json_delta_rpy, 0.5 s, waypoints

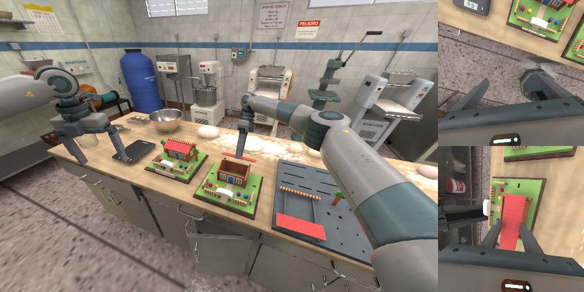R 687 -152 146, -44 22 -87, 78 -40 -49, 51. L 576 367 251, 0 0 -100, 0 -100 0, 128. Base. Camera 146 -6 591, 81 -7 -58, -9 -100 0

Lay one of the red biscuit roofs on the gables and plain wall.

{"right": {"position": {"x": 3.7, "y": 10.0, "z": -19.3}, "rotation": {"roll": 0.6, "pitch": 0.7, "yaw": 0.0}, "grip": 0.36}, "left": {"position": {"x": -0.7, "y": -0.6, "z": 0.5}, "rotation": {"roll": 0.0, "pitch": -0.1, "yaw": 0.0}}, "base": {"forward": -0.2, "left": 0.0, "turn_left": 0.0}}
